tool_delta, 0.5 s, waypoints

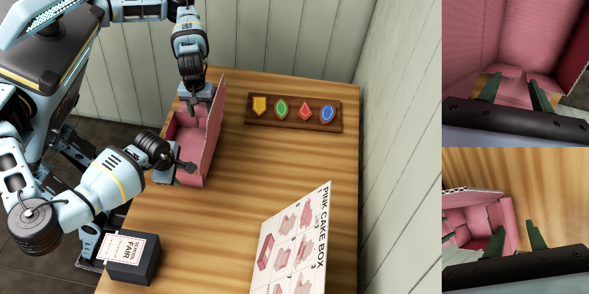R -128 991 732, 21 93 30, -16 34 -93, 40. L -71 1036 1019, 11 99 -3, -97 12 21, 52. Base. Camera 1118, 0 77 64, 100 1 0

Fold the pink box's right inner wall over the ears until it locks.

R496457532473510497522 L498504514497499500503 B500500500
